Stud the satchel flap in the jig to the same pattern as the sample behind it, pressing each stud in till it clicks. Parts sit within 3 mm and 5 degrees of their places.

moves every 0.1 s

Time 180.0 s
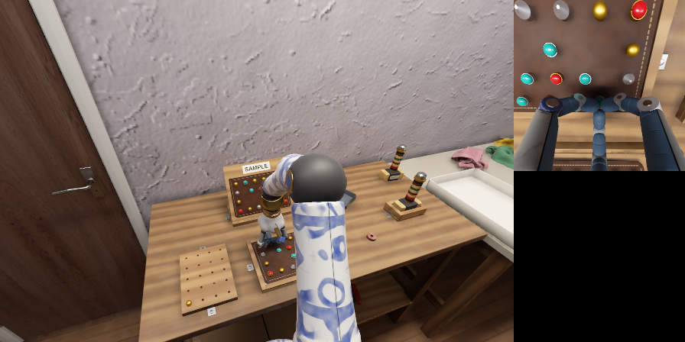C535 R511672387500600500402500521006t500490633i510506633m490506633e524557326

R500503500t500505500i495497500m504498500
R500506500i496497500m504497500
R501511500t500502499i497498498m502498499
R501516500t500506496i492495494m507496494
R500516500t500510493i487492490m512493490
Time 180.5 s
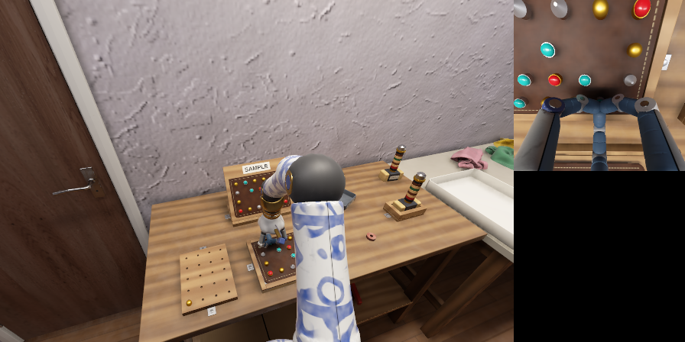C535 R511674388500600501402500521000t500493632i507505632m493504632e524558328

Rt500511493i485491489m514492489
Rt500509495i487492491m513492491
hold
R500510499t500509496i487492492
R500499499t500503498i493495495m507495495
R498488498t500493501i503501500m497501500
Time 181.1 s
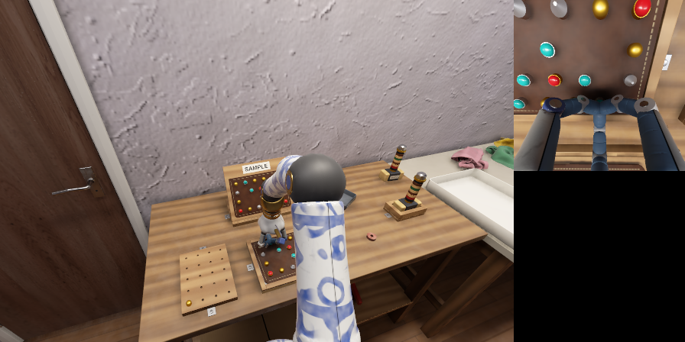C535 R511673387500600500402500521000t500494631i506504631m494504631e524558326

R490484491t500486502i511506501m489506501
R480487482t500487502i511506502
R470493475i509505502
R463497470m496502501
R461498467t500499500
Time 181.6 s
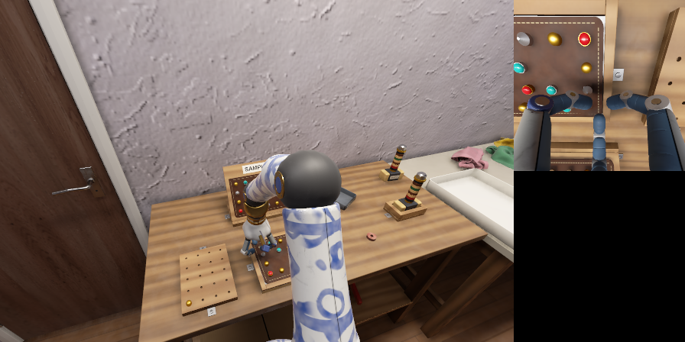C535 R496669375500600500402500521024t500480632i517510633m483510632e518552319

R461499467
R461499467
R461499467
R461500467
R461501467
